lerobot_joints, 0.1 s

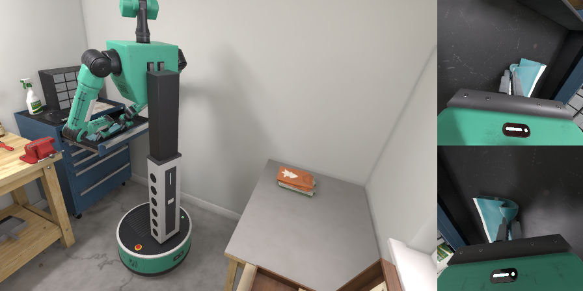R joints 52 27 -108 82 10 -42 -5, 579 -99 879, 55 17 -82, -78 -24 -57, 8. L joints 14 20 -57 88 -13 -69 -11, 518 126 877, 55 17 -82, 78 24 58, 5. Torso joints 943. Base. Camera -1133 772 1740, 54 -70 -47, -75 -65 10
{"right_j1.pos": 52.1, "right_j2.pos": 26.5, "right_j3.pos": -107.6, "right_j4.pos": 81.6, "right_j5.pos": 10.2, "right_j6.pos": -42.0, "right_j7.pos": -4.5, "right_grip.pos": 7, "left_j1.pos": 13.9, "left_j2.pos": 20.0, "left_j3.pos": -57.3, "left_j4.pos": 87.7, "left_j5.pos": -12.6, "left_j6.pos": -69.0, "left_j7.pos": -10.8, "left_grip.pos": 4, "t1.pos": 942.8, "forward.pos": 0.0, "left.pos": 0.0, "turn_left.pos": 0.0}

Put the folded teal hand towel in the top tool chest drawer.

{"right_j1.pos": 52.1, "right_j2.pos": 26.4, "right_j3.pos": -107.6, "right_j4.pos": 81.4, "right_j5.pos": 10.3, "right_j6.pos": -41.9, "right_j7.pos": -4.6, "right_grip.pos": 20, "left_j1.pos": 13.9, "left_j2.pos": 20.0, "left_j3.pos": -57.3, "left_j4.pos": 87.7, "left_j5.pos": -12.6, "left_j6.pos": -69.0, "left_j7.pos": -10.7, "left_grip.pos": 17, "t1.pos": 942.7, "forward.pos": 0.2, "left.pos": 0.0, "turn_left.pos": 0.0}
